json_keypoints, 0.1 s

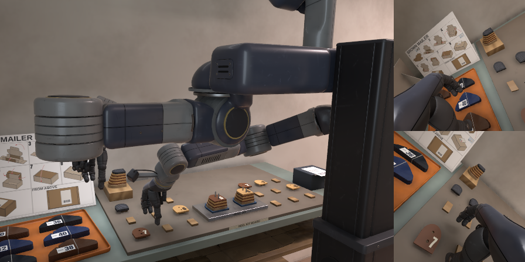R 403 247 64, 2 -1 -100, 100 2 2, 65, tips 15 7 125, 24 87 125, 6 87 126, -10 40 66, -21 39 60. L 414 410 196, 2 1 -100, -97 -25 -2, 58, tips 15 -11 124, 24 -83 125, 6 -83 125, -10 -40 66, -21 -40 59. Base. Camera -469 551 497, 87 -45 -18, -46 -89 1
{"right": {"points": [400.4, 248.0, 183.8, 360.5, 246.3, 63.0, 445.1, 248.3, 64.6], "thumb": [15.2, 7.1, 124.6], "index": [23.7, 86.7, 125.4], "middle": [6.0, 86.8, 125.6], "ring": [-9.8, 40.2, 66.0], "little": [-20.9, 38.7, 59.7]}, "left": {"points": [411.3, 409.6, 315.7, 376.2, 400.9, 194.9, 451.3, 419.9, 196.6], "thumb": [14.8, -10.7, 124.5], "index": [23.6, -83.0, 125.3], "middle": [6.0, -83.4, 125.4], "ring": [-9.8, -39.9, 65.9], "little": [-21.2, -39.6, 59.2]}, "base": [0.0, 0.0, 0.000]}

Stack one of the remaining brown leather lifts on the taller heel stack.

{"right": {"points": [389.8, 278.7, 174.6, 349.4, 278.1, 53.9, 434.3, 278.7, 55.3], "thumb": [15.2, 6.8, 124.6], "index": [23.7, 86.3, 125.4], "middle": [6.0, 87.0, 125.6], "ring": [-9.9, 40.2, 65.8], "little": [-20.6, 38.6, 59.8]}, "left": {"points": [411.2, 409.5, 315.8, 376.0, 400.9, 195.0, 451.5, 420.0, 196.8], "thumb": [14.5, -10.4, 124.5], "middle": [6.8, -83.2, 125.5], "ring": [-9.8, -39.8, 65.8], "little": [-21.8, -39.7, 58.7]}, "base": [0.0, 0.1, 0.000]}
